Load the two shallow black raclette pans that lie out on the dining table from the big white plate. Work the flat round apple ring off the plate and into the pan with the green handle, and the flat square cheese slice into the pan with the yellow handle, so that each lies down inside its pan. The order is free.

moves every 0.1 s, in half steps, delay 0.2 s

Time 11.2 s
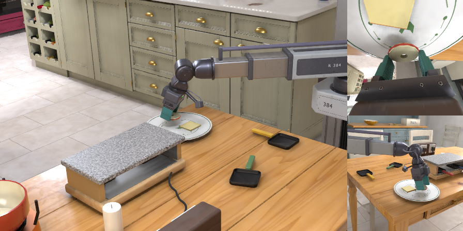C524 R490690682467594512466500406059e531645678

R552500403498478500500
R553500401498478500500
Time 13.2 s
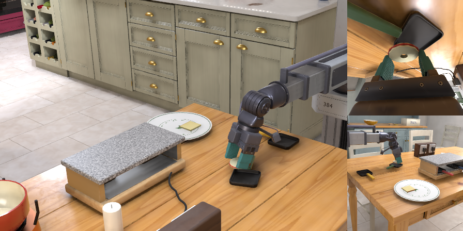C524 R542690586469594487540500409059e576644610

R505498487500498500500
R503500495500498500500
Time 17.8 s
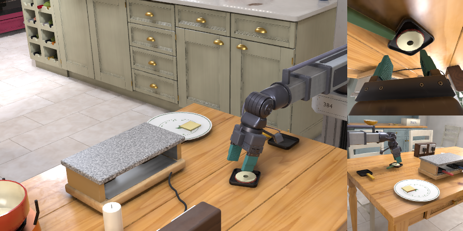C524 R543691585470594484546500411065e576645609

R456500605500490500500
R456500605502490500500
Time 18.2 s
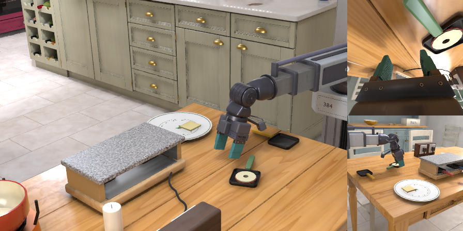C524 R535691604472594481553499415065e570645627

R456500607502490500500
R456500605500488500500
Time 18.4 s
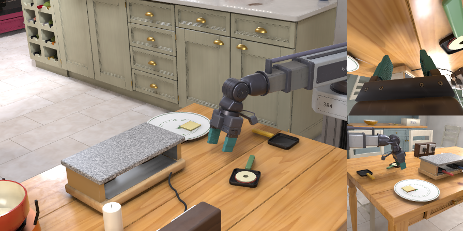C524 R530691618472594480557499418065e566645637

R456500607500488500500
R456500607502490500500
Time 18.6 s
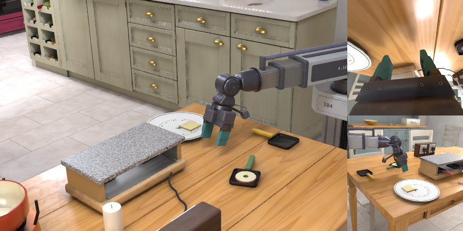C524 R525691629473594479560500420065e563645646

R456500607502490500500
R456500607502490500500
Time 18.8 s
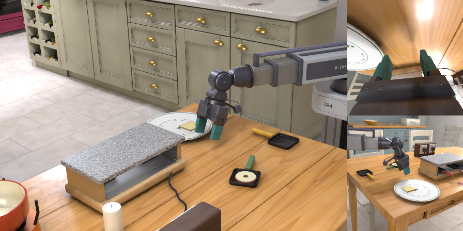C524 R522690637474594478563499422065e559645655

R456500605502490500500
R461500594502492498500
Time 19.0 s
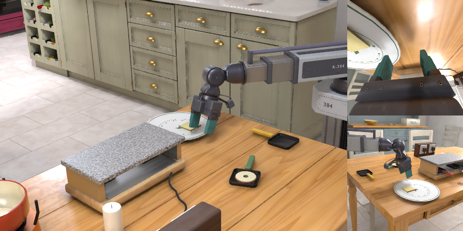C524 R517690651475594477567499425065e555645665

R466500581502492498500
R472500561502494500500
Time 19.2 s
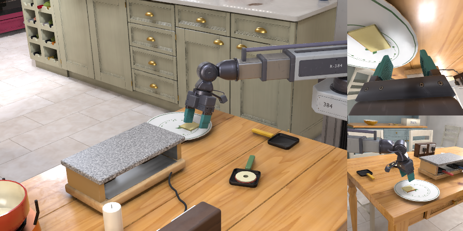C524 R512691661476594476569500428065e550645674

R480502545500496500500
R488502526500498500500
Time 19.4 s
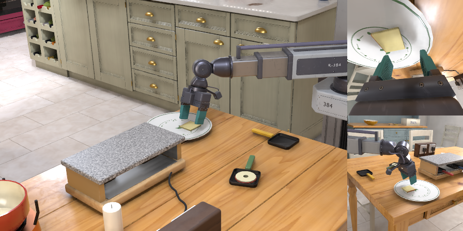C524 R509690669477594476571499430065e546644681

R495500513
hold
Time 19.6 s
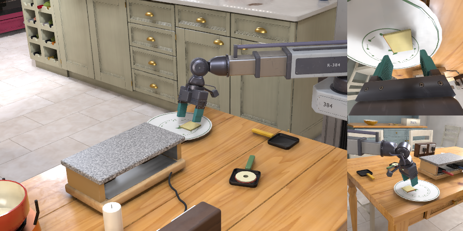C524 R507691673477594475572499431065e544645685

R500500502
hold
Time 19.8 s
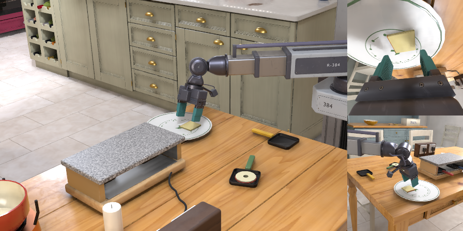C524 R507691674477594475572500431065e543645686

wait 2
R500506500
R500518500e500518498
R500532500e500532498
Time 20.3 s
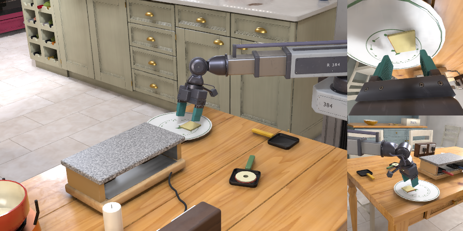C524 R507691674477594476572500431065e543645686

R500540500e500540498
R500534500e500534500
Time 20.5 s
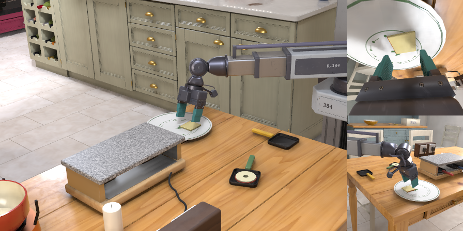C524 R507692674477594476572500431065e543646686

R500518500
hold
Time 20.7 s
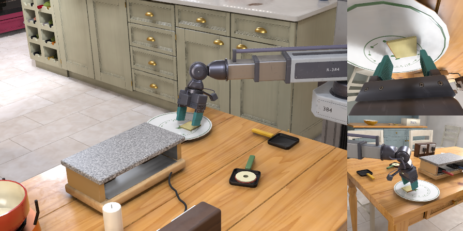C524 R507696674477594476572500431065e543650686

hold
hold
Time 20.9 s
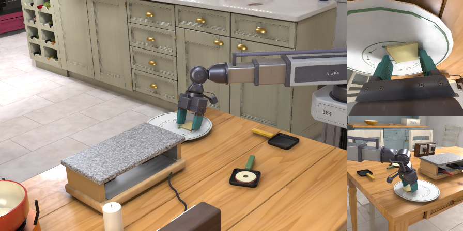C524 R507698674477594476572500431065e543652686

hold
R500502500500500500495
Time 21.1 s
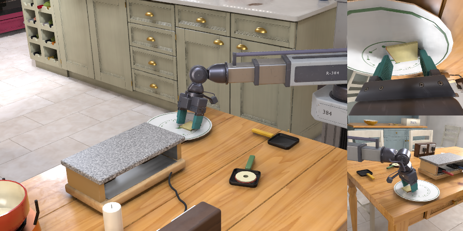C524 R507698674477594476572500431065e543652686

hold
R500500500
hold
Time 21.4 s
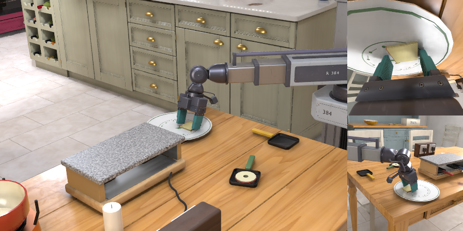C524 R507698674477594476572500431065e543652686

R500500500500500500495
R500500500500500500495
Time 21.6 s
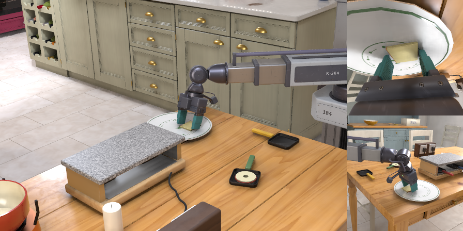C524 R507698674477594476572500431060e543652686

R500500500500500500495
R500500500500500500495
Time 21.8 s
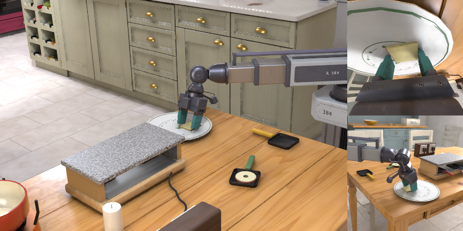C524 R507698674477594476572500431055e543652686

hold
R500500500500500500495
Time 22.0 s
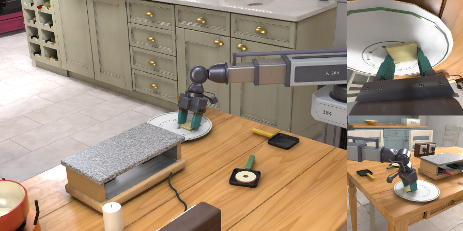C524 R507698674477594476572500431053e543652686

hold
hold
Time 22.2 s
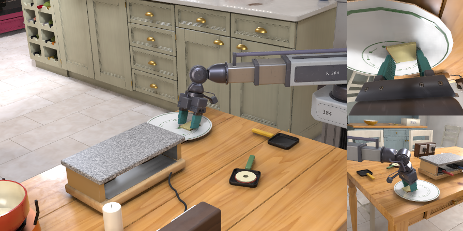C524 R507698674477594476572500431051e543652686

hold
hold
R500496500
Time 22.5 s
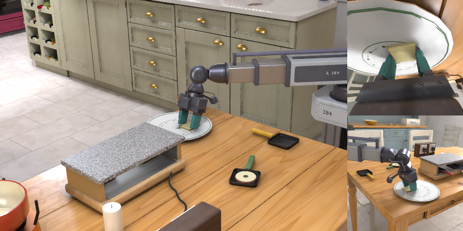C524 R507698674477594476572500431049e543652686

R500482500e500482498
R500468500e500468498
R500460500e500460498
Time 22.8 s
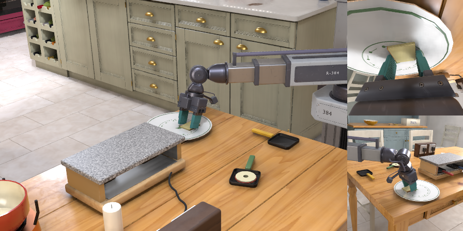C524 R507698674477594476572500431049e543652686

R500466500e500466500
R500480500e500480500
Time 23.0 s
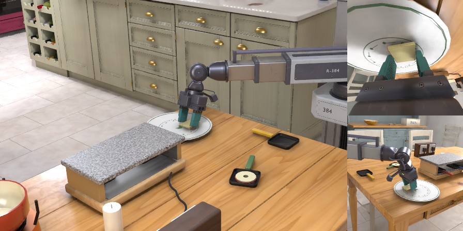C524 R507695674477594476572500431049e543649686

hold
hold
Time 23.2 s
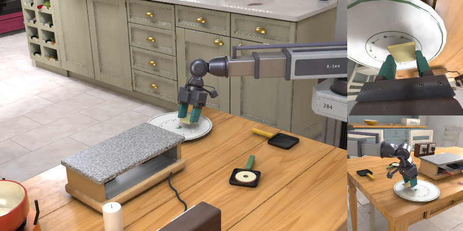C524 R507691674477594476572500431049e543645686

hold
hold
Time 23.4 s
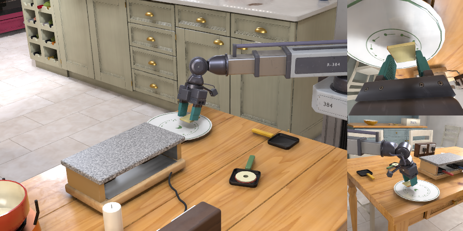C524 R507690674477594476572500431049e543644686

B500503500
B500511500
B500524500
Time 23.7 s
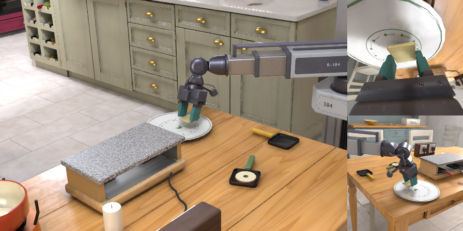C524 R507690674477594476572500431049e543644686

B500537500
B500548500
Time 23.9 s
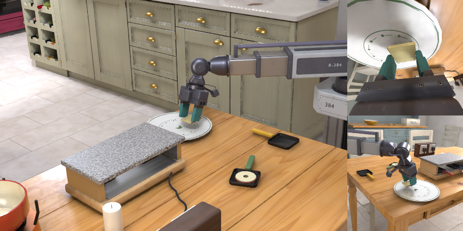C524 R509690672477594475572500431049e545644685

B500556500
B500561500
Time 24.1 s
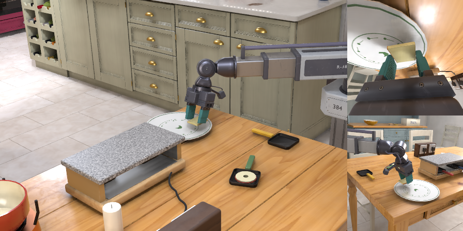C524 R516690666477594475572500431049e550644680

B500562500
B500559500
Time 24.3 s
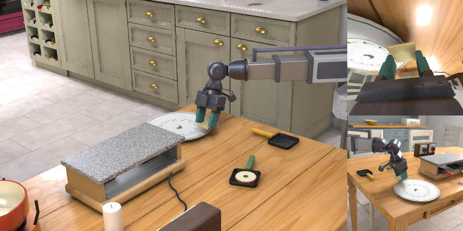C524 R525690657477594475572500431049e559644672

B500555500
B501547500
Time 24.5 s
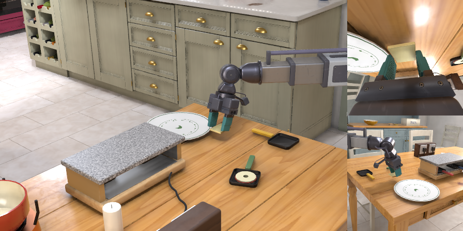C524 R533690650477594476572500431049e569644662

B501537499
B499525499
